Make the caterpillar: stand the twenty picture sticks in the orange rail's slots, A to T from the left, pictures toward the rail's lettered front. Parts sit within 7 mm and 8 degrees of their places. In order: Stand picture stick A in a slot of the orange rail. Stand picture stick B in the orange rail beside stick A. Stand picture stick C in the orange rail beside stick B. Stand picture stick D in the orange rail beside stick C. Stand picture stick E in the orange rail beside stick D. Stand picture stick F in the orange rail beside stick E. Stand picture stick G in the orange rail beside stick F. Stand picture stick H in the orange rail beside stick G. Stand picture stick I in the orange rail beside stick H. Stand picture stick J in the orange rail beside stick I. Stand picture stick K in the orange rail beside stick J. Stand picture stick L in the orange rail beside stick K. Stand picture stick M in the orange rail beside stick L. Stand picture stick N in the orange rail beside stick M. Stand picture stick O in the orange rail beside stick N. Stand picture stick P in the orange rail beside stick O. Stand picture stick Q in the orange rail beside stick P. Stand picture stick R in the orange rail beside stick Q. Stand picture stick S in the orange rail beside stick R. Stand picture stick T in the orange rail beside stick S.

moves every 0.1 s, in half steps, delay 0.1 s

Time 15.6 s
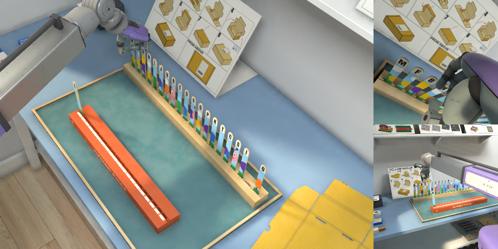C550 R469728514493600498585507553004t517531604i518565605m506536587r491531578l481532570e437680476

R521508519
R509504507
R503500501
hold
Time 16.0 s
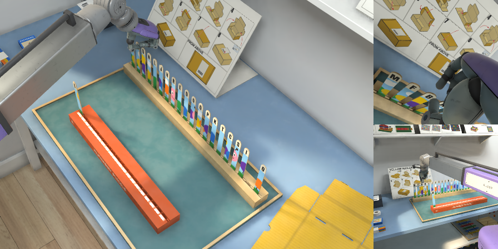C550 R474730518494600498585507553004t517531604i518565605m506536587r491531578l481533570e442681481

hold
hold
R499496498
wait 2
R501514497t500503500i500496499
R502532499501500502500t500505500i501495499
R502534499i501495499
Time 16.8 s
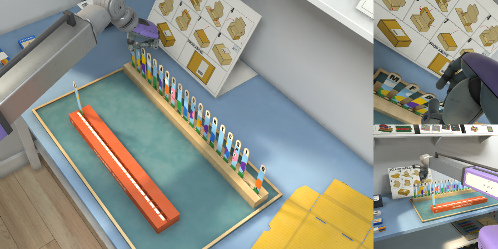C550 R474730518494600498585506553003t517532604i518564605m506536587r491531578l481532570e442682481

R501520497i501495499
R499506498i500495499
R499500498t500501500i500496499
Rt500503500i501496499
